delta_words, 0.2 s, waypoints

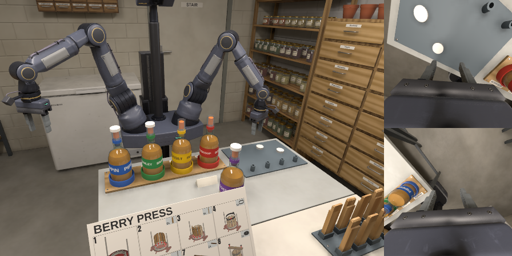R -595 415 835, 0 100 0, -99 0 16, 60. L 371 578 1172, 0 100 0, -72 0 -69, 57. Base. Camera 1447, 1 43 90, 100 -2 0

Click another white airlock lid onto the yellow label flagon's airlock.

R left 1 L right 32 down 38 away 14 tipaway 0 B500500500
